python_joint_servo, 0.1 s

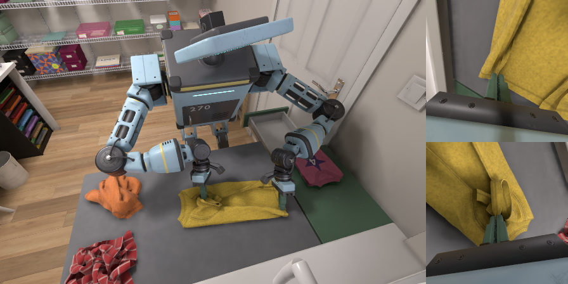R joints 94 32 -93 127 -144 95 30, 437 -106 801, 48 -5 -88, 78 -43 45, 3. L joints 94 48 -89 114 36 -66 -19, 546 198 782, 55 -7 -83, -83 8 -55, 3. Torso joints 388. Base. Camera 836 -162 1553, -67 16 -73, 23 97 0
right.servo_j([1.648, 0.562, -1.617, 2.214, -2.506, 1.662, 0.522])
right.gripper.move(0.003)
left.servo_j([1.634, 0.842, -1.559, 1.983, 0.626, -1.145, -0.337])
left.gripper.move(0.003)
torso.move(0.388)
base.move(0.000, 0.000, 0.000)

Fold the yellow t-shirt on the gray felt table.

right.servo_j([1.643, 0.564, -1.622, 2.222, -2.521, 1.662, 0.530])
right.gripper.move(0.005)
left.servo_j([1.623, 0.853, -1.560, 2.013, 0.588, -1.153, -0.315])
left.gripper.move(0.005)
